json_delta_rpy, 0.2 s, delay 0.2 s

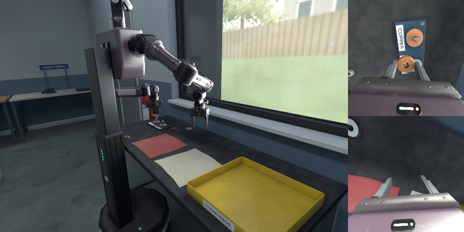R 342 -362 104, 0 0 -100, 24 -97 0, 77. L 338 91 104, 0 0 -100, 94 -34 0, 47. Base. Camera -572 -1106 526, 65 70 -28, 72 -69 -5

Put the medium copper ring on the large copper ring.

{"right": {"position": {"x": 22.8, "y": 40.9, "z": -0.1}, "rotation": {"roll": 0.0, "pitch": 0.0, "yaw": 1.4}, "grip": 0.66}, "left": {"position": {"x": -0.4, "y": -0.1, "z": 0.2}, "grip": 0.31}}
